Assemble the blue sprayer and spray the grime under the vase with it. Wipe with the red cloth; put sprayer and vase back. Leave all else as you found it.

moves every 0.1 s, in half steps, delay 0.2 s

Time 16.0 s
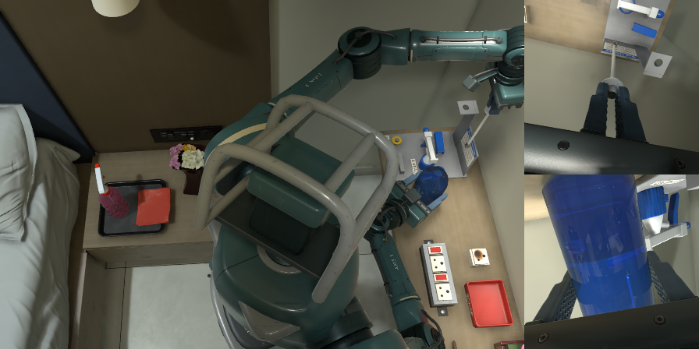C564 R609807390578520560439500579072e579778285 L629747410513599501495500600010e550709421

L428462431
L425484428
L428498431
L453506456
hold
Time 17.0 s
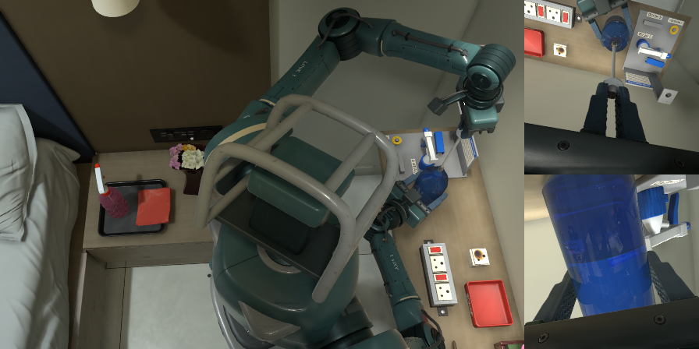C564 R609807390578520560439500579072e579778285 L606734387512599500495501600010e542705428

L506532503500500503500
L507556504e499520504
L504578504e494530508
L501594501e494542508
L500604500e494548508
L500608500
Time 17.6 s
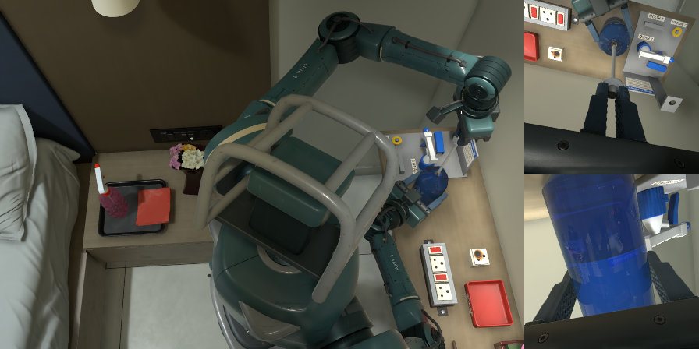C564 R609807390578520560439500579072e579778285 L607745388511599500495500600010e541709429

L500608500
L500584500
L500540500
hold
hold
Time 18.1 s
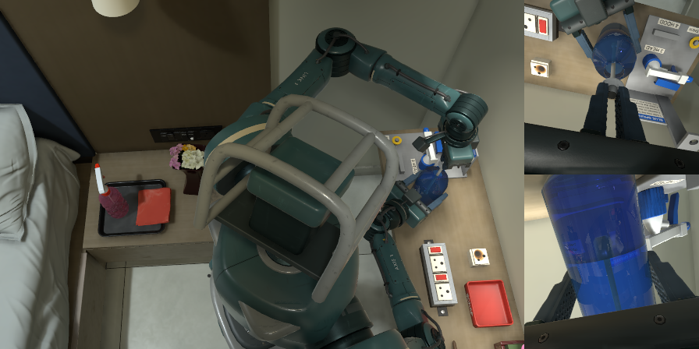C564 R609807390578520560439500579073e579778285 L607773388511599500495500600010e540722430

L499514501
L496528501
L497532500
L500524500
L500514500
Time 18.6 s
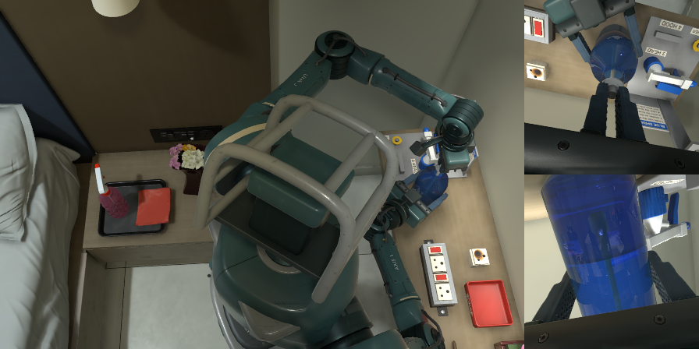C564 R609807390578520560439500579074e579778285 L606777388511599500495500600010e539724431

L500506500
hold
hold
L500500500500500500530
L500498500
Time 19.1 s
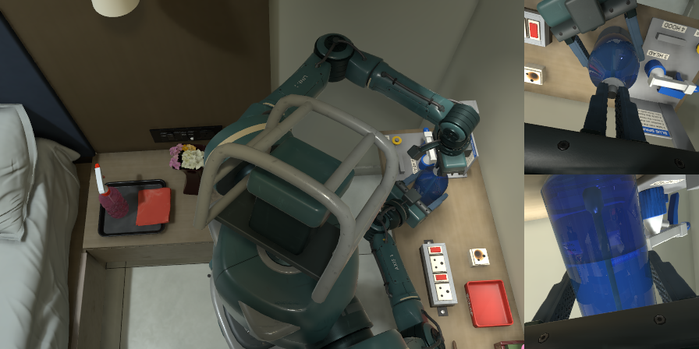C564 R609807390578520560439500579074e579778285 L606780388511599500495500600010e539726431

hold
hold
L501500501
hold
hold
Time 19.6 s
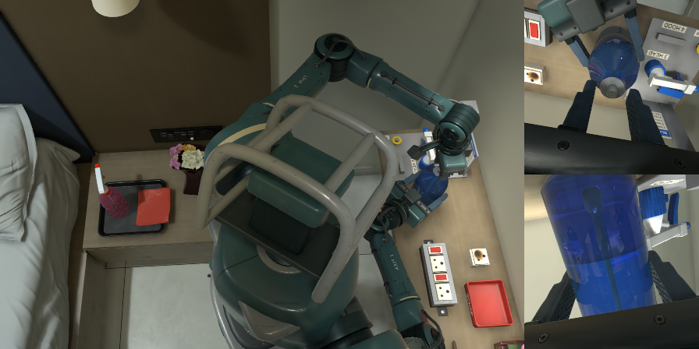C564 R609807390578520560439500579074e579778285 L606780388511599500495500600040e539726431

hold
hold
L500498500
L499494501
L493472516
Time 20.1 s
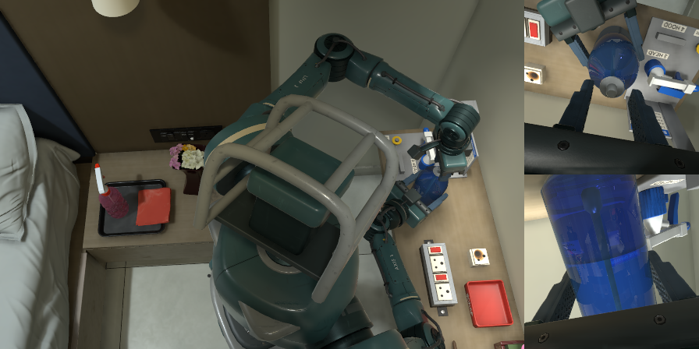C564 R609807390578520560439500579074e579778285 L606780388511599500495500600040e539726431

L486452537500500503500
L482464569500500506500e465474527
L477490596500500506500e451484533
L476506609499500507500e446496531
L476512609499500507500e448500527
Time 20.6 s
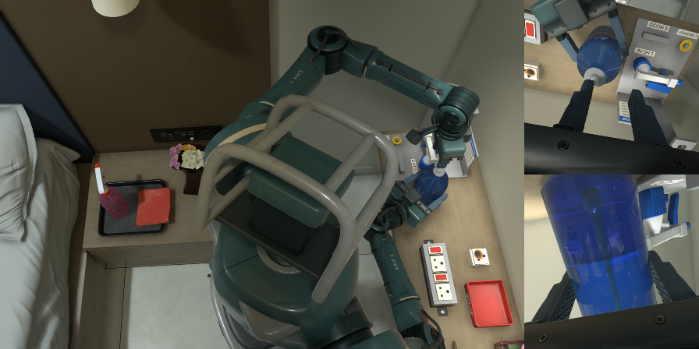C564 R609807390578520560439500579074e579778285 L603773396509600500495500600040e534722434

L477530602500500506500
L479552592501500507500
L484578569
L489596548501500504500
L492606534501500504500
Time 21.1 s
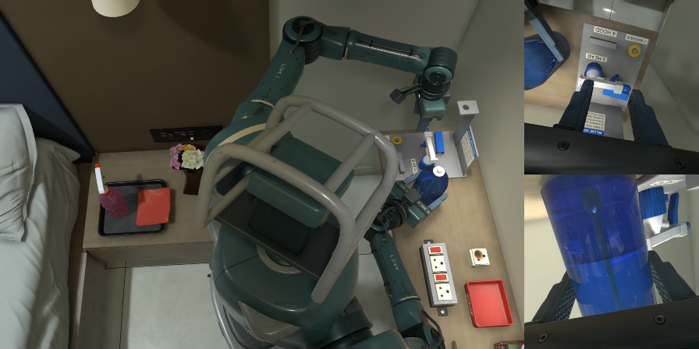C564 R609807390578520560439500579074e579778285 L596781426503600500495500600040e521725440

L494600525500500503500e506532492
L497562514
L499522504
hold
hold
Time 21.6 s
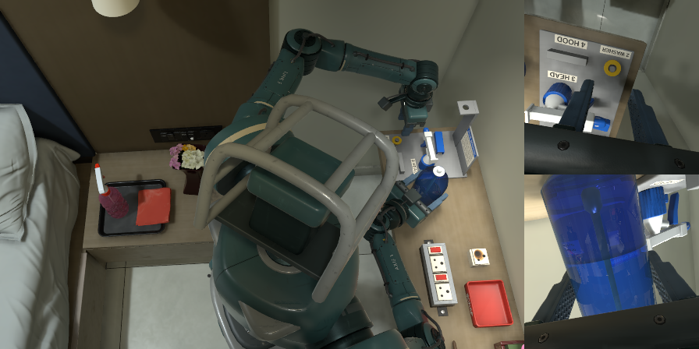C564 R609807390578520560439500579074e579778285 L594803433500600500495500600040e521731439

L500530500
L500560500
L497568500
L499558499
L500552500
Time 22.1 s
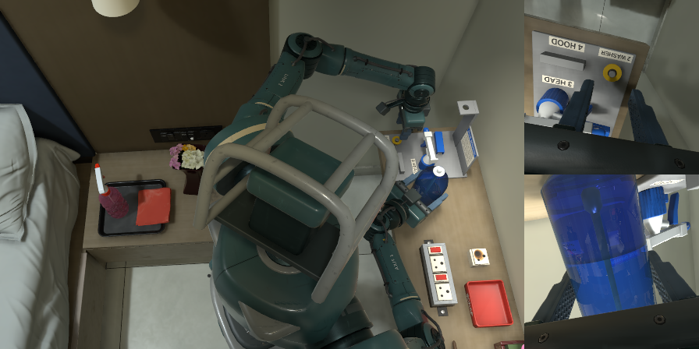C564 R609807390578520560439500579074e579778285 L594810433500600500495500600040e522734438

L500544500
L500526500
hold
L500500500
hold
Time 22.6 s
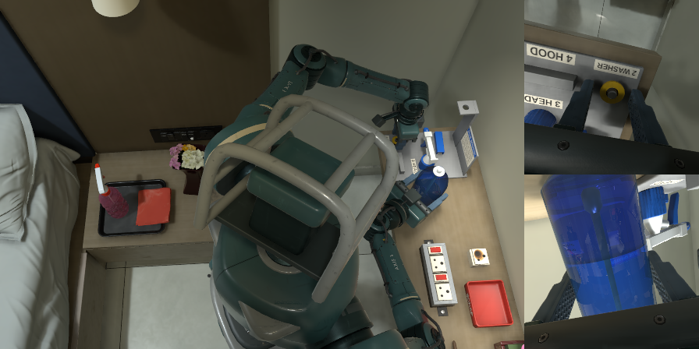C564 R609807390578520560439500579074e579778285 L594822433500600500496500600040e524740435

L500500500500500500484
hold
hold
hold
hold
hold
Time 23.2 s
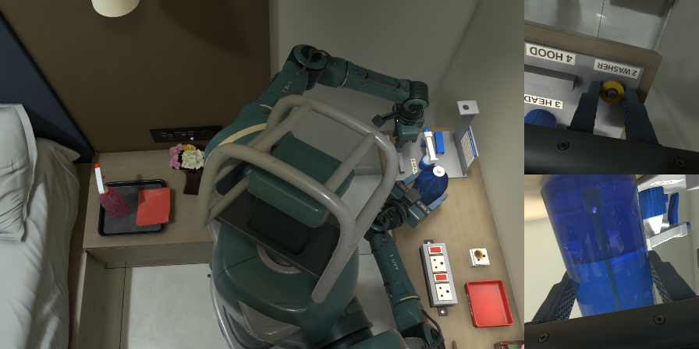C564 R609807390578520560439500579074e579778285 L594822433500600500496500600027e524740435

L500472500
L501442499
L503420494e492458517
L503408489
L504400487
L506398486
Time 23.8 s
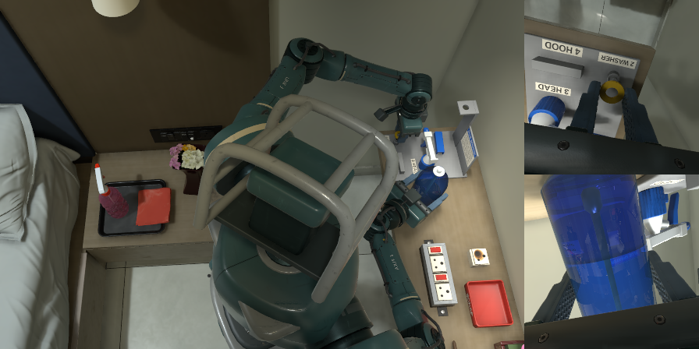C564 R609807390578520560439500579074e579778285 L594809432501600500496500600027e522733439

L504398484
L504400479
L510408462
L516422445e528468491
L521448422e542476483
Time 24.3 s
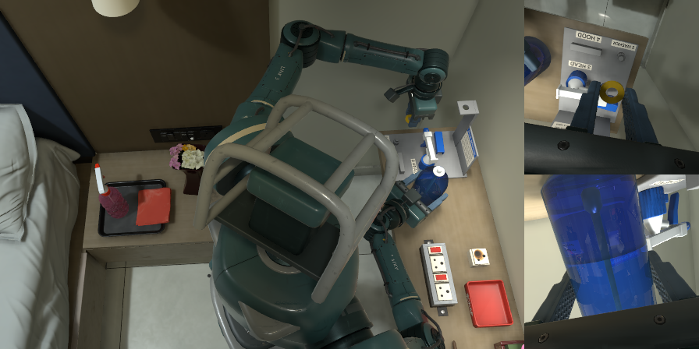C564 R609807390578520560439500579074e579778285 L595784427501600500495500600027e521725440

L524474408
L525492401
L524498400
L525502398
L524502405500500500500
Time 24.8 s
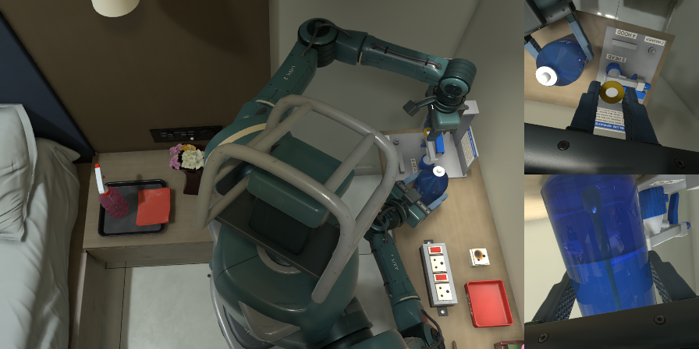C564 R609807390578520560439500579074e579778285 L601771406500600500495500600027e532720436

L516502442e537494472
Le511492492
hold
hold
hold
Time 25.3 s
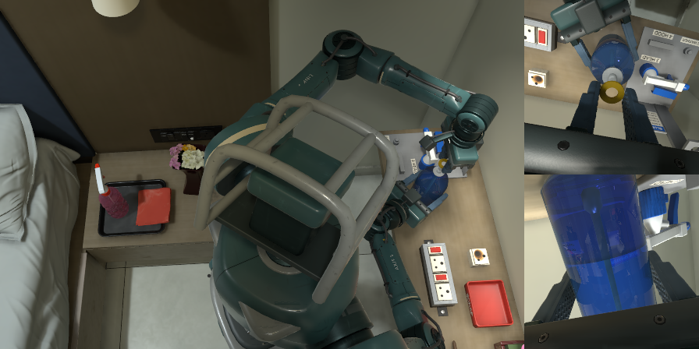C564 R609807390578520560439500579074e579778285 L606772387500600500495500600027e543720428

hold
L500518500499500501500
L500532500
L500534500
L500528500
L500526500
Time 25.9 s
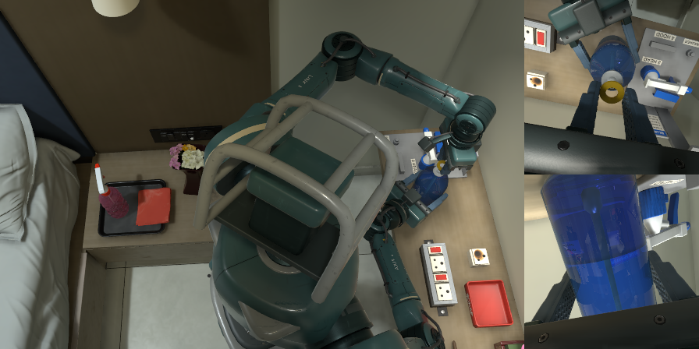C564 R609807390578520560439500579074e579778285 L606775388499600499495501600027e543722428

L500522500
L501514499
hold
hold
L500504500499500501516
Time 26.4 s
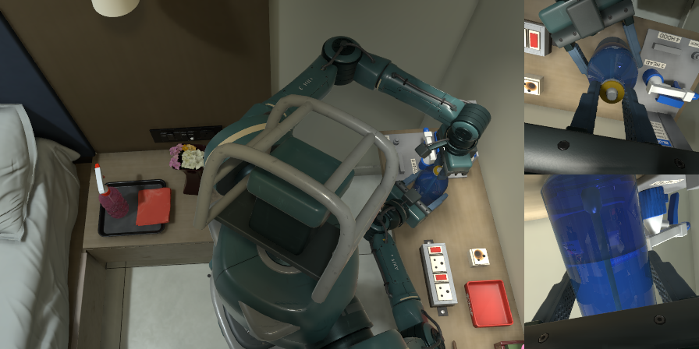C564 R609807390578520560439500579074e579778285 L606781388500600499495501600027e543725428

L500502500
hold
hold
hold
hold
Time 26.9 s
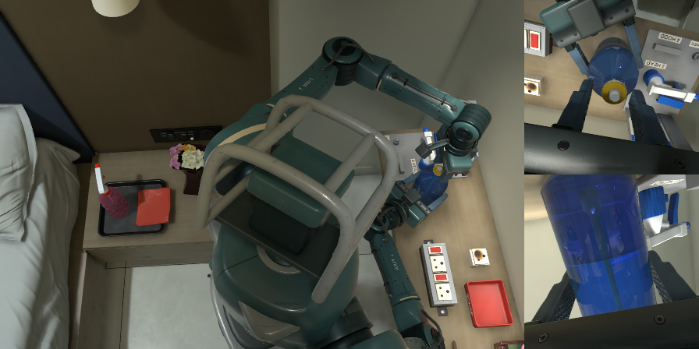C564 R609807390578520560439500579074e579778285 L606781387499600499495501600043e543725428

hold
L501498501
L501494501500502500500
L503476508501516499500
L504460518501532499500
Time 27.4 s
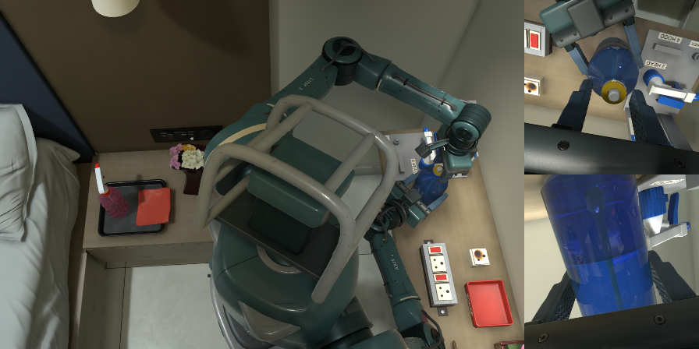C564 R609807390578520560439500579074e579778285 L606781388499600499495501600043e543725428

L509468528500550500500
L510490535497562500500
L511504540499568499500
L511504540499570499500e489494508
L511504537499570499500e494490506
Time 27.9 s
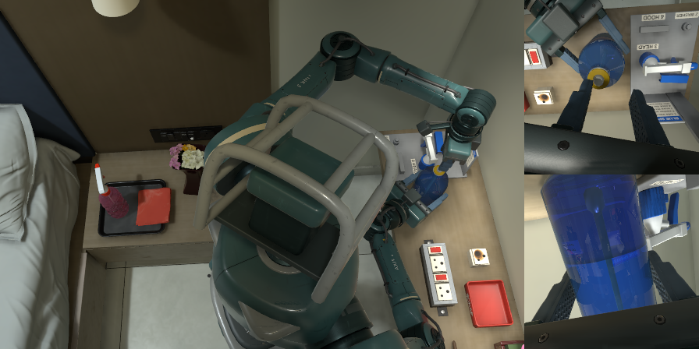C564 R609807390578520560439500579074e579778285 L607775393500600499530501595043e542722429

L511504537500570497500
L510506538500570497500
L510510538499568499500
L511538540499566499500
L511568540499564499500
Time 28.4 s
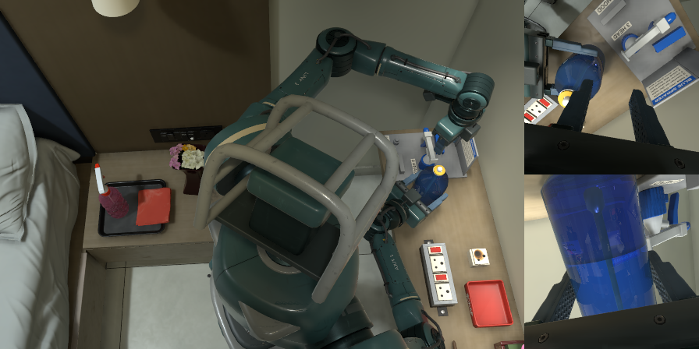C564 R609807390578520560439500579074e579778285 L610776405501600498585500552043e539722431

L509594537499554499500
L509600528500542497500
L504566516501524499500
L501524504
Le503492500
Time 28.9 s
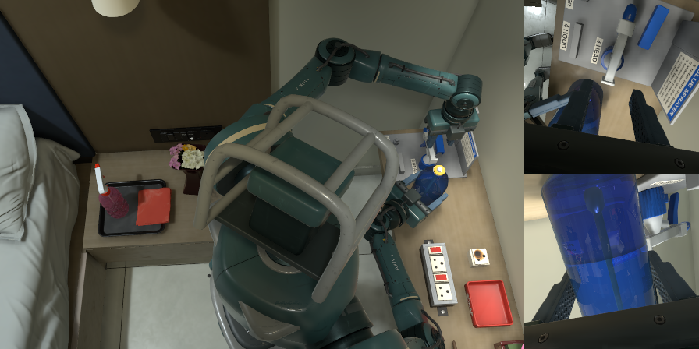C564 R609807390578520560439500579074e579778285 L612795414500600497600500508043e539730429

L500500500
hold
L500504500
L499526501497500500500
L497552500494502500500
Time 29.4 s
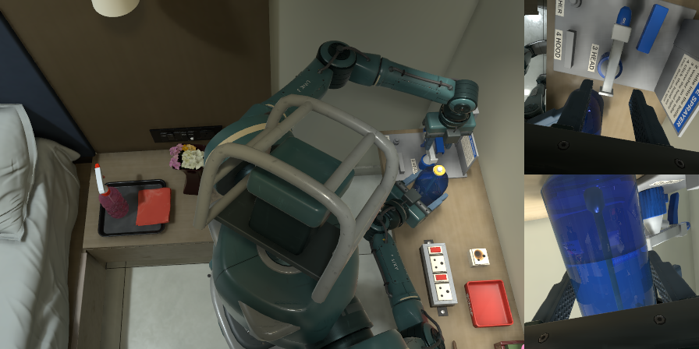C564 R609807390578520560439500579074e579778285 L613798414501600498600500505043e540730429

L499558499
L499548499
L499528499
L500510500
hold
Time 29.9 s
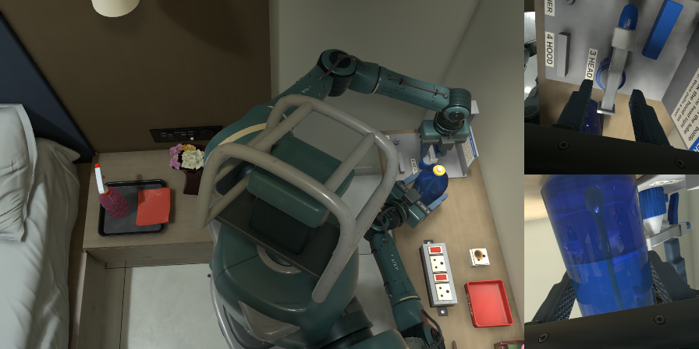C564 R609807390578520560439500579074e579778285 L612809414501600495600500504043e540736427

hold
L500500500500500500460
L500500500500500500460
L500500500500500500460
hold
hold
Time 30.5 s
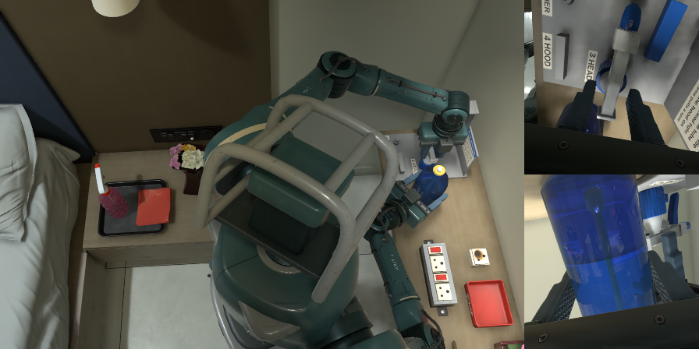C564 R609807390578520560439500579074e579778285 L612810414501600495600500504031e540736427

hold
hold
hold
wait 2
L501476499504500501500
L503448497507496501500
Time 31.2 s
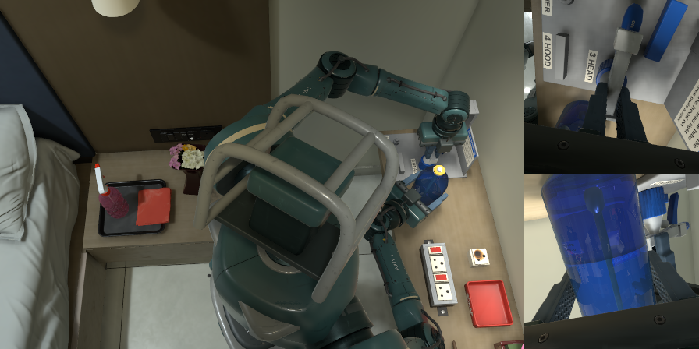C564 R609807390578520560439500579074e579778285 L612810414501600495600500504012e540736427

L503424497507474501500
L500410497504448501500
L499400499503428500500e497452514
L499400496501416501500e499452510
L497408489500410500500e499462507
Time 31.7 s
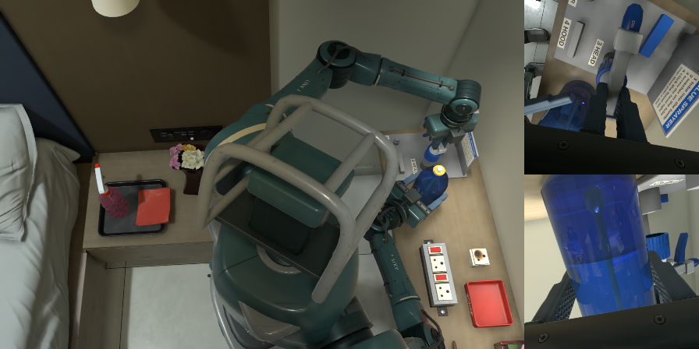C564 R609807390578520560439500579074e579778285 L612792413500600500595500530012e540730429

L494420480500408500500e499470504
L493430473499408501500e503474500
L491438466499408501500e504472499
L490444462501410501500
L489446460501410501500
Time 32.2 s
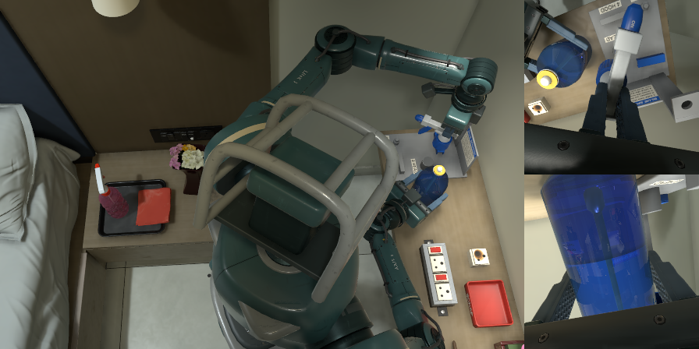C564 R609807390578520560439500579074e579778285 L611769408500600500541500591012e539720431

L487460453500408500500
L484478445500408500500
L483492438500408500500
L483502438500414500500e514500489
L489504460499446501500e510498493
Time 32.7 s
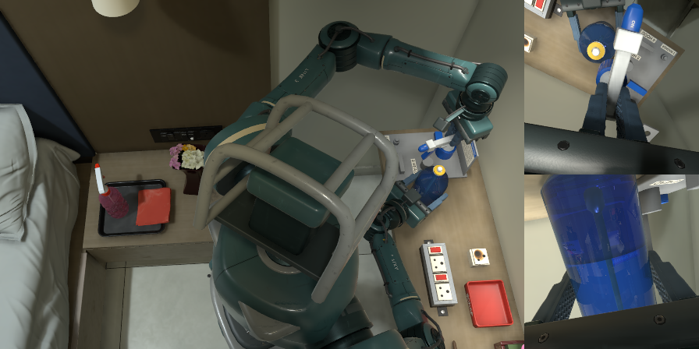C564 R609807390578520560439500579074e579778285 L607759393500600501451500587012e542716429

L497502486499480501500e503496497
hold
L501500501
hold
L504500510
L507500518
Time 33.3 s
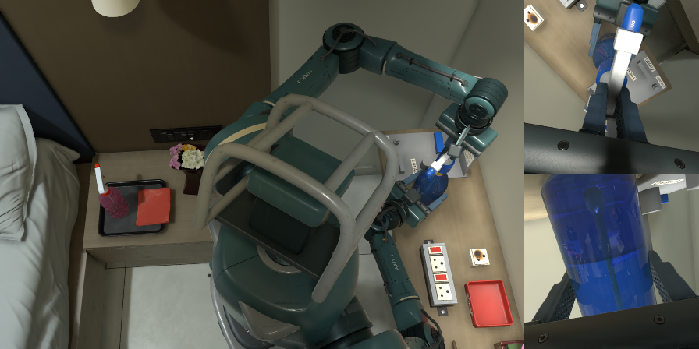C564 R609807390578520560439500579074e579778285 L606759388500600500431500573012e544715428

L504500516
hold
hold
hold
L499512490
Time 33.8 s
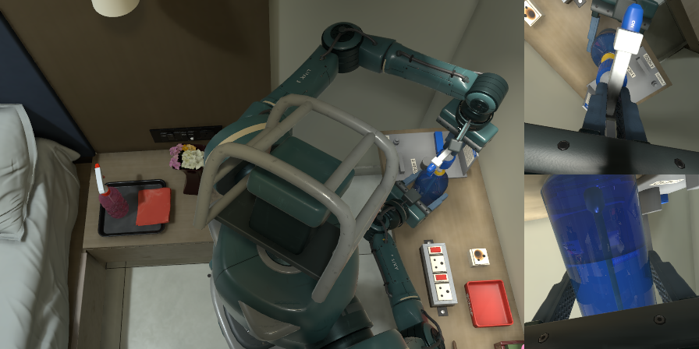C564 R609807390578520560439500579074e579778285 L606759390500600500431500573012e543715428

L497524483503500500500
L497530489
L500526497
L500524500
L500524500
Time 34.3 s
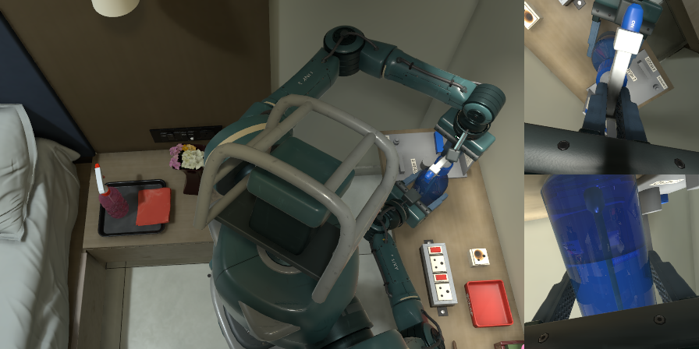C564 R609807390578520560439500579074e579778285 L606764388499600501431499573012e544717428

L500524500
L500522500
L501514501
hold
hold
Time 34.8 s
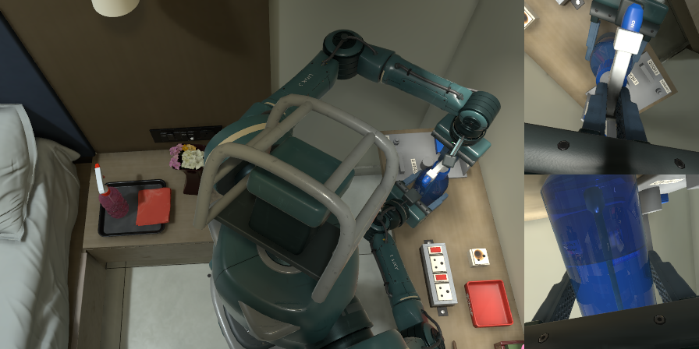C564 R609807390578520560439499579074e579778285 L606770388500600501431499573012e543720428

L501506501499524501500
L501508501499550501500
L500508500500576500500
L500508500500596500500e499498501
L503508500499606501500e499496501
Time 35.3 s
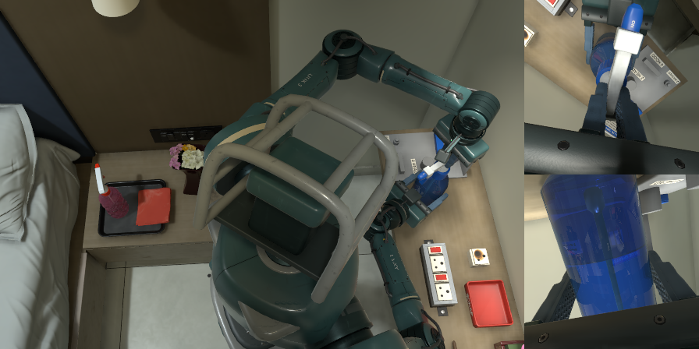C564 R609807390578520560439500579074e579778285 L606770388500600501451499587012e543720428

L503508500499608501500e499496501
L501508499500608500500e499496501
L500508500500608500500
L500508500500608500500
L501508501500608500500
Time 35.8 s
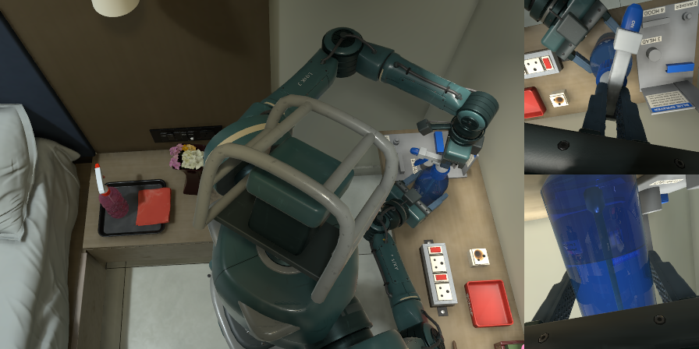C564 R609807390578520560439499579074e579778285 L606770388501600501545499589012e543719428

L501508501500608500500
L501508501500608500500e499498501
L500508500500608500500e499496501
L500508500500610500500e500500500
L501508501500610500500
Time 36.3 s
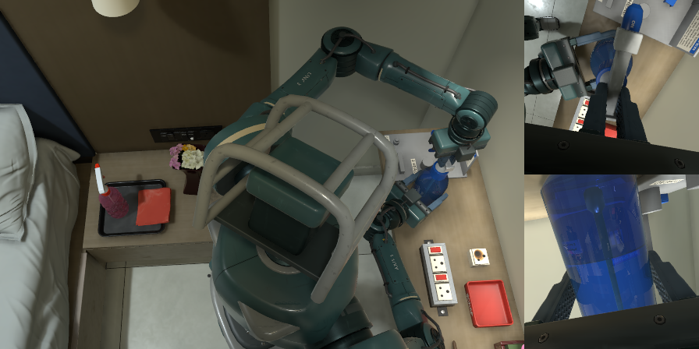C564 R609807390578520560439500579074e579778285 L606770388501600500599499511012e543719428

R500502500 L501508501500604500500
L501508501500582500500
L501508501500558500500
L501508501500530500500
L501506501500510500500
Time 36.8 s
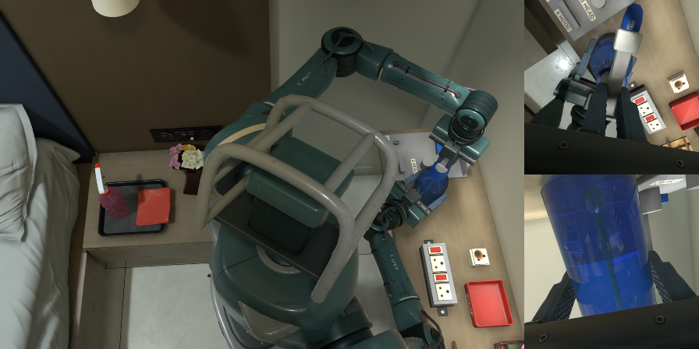C564 R609807390578520560439499579074e579778285 L606770388500600499569499428012e543719428

hold
hold
L501506501500502500520
hold
hold
hold
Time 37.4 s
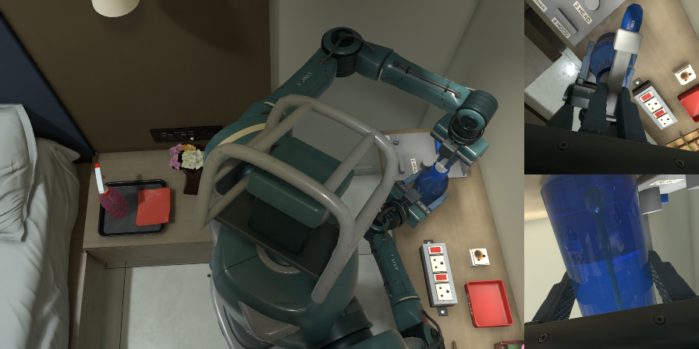C564 R609807390578520560439500579074e579778285 L606770388500600499566499425012e543719428

hold
hold
hold
hold
hold
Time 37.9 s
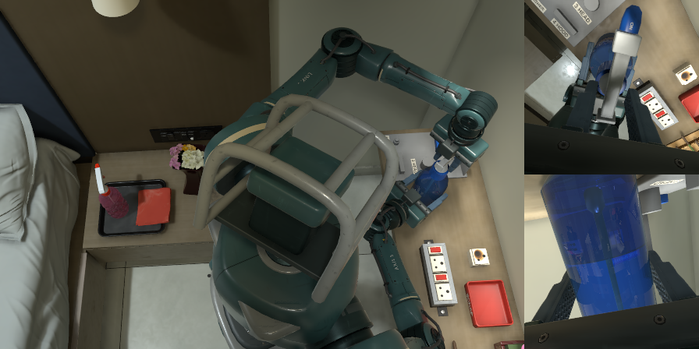C564 R609807390578520560439500579074e579778285 L606771388500600499566499424032e543719428

L500498500
L500490500500494500500e499490501
Re500498500 L501474501501488501500e504480499
L501468501501474501500e507480496
L501472499501452501500e504486499
L500480500501428499500e500490500
L500490500501408499500e500494500
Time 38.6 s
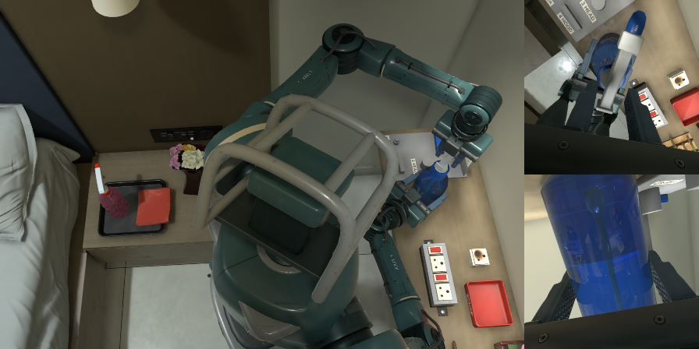C564 R609807390578520560439500579074e579778285 L606765388500600500576500435032e543716428

L500498500500394500500e503502500
L500502500499388501500
L501502501501388501500
L501502501501388501500e503498500
L501500499500388500500
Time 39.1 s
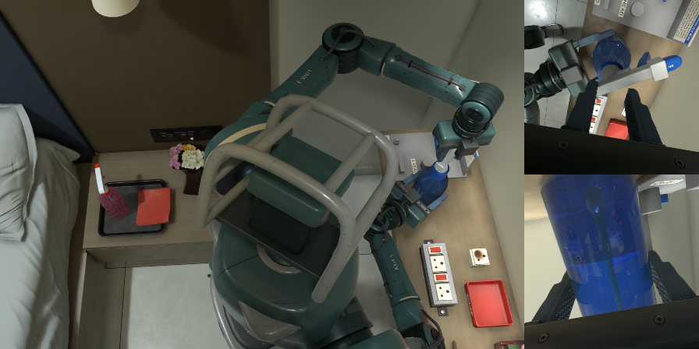C564 R609807390578520560439500579074e579778285 L606764388500600500598500521032e543715428

L500500500500388500500
L500500500501388501500e501498501
L500500500501388501500
L500500500501388499500
L500502500501388499500e497498503
